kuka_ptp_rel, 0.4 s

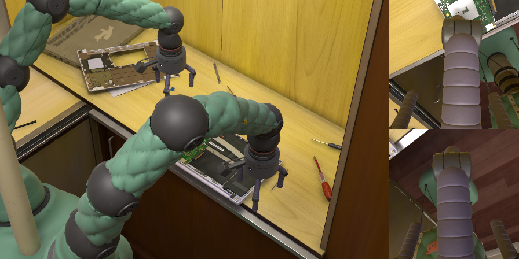R joints 11 6 15 108 -26 49 6, 442 -312 225, 0 0 -100, 0 -100 0, 102. L joints -10 36 8 84 -23 58 23, 590 121 217, 0 0 -100, 0 -100 0, 102. Torso joints 203. Camera -439 -902 1450, 53 49 -69, 67 -74 -1

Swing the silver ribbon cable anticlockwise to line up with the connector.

R: PTP_REL {A1 -1.72, A2 2.26, A3 0.39, A4 -1.46, A5 -0.92, A6 -0.21, A7 -0.35}
R: GRIP(61.9)
L: PTP_REL {A1 -0.01, A2 0.18, A3 -0.01, A4 -0.16, A5 0.00, A6 0.08, A7 0.01}
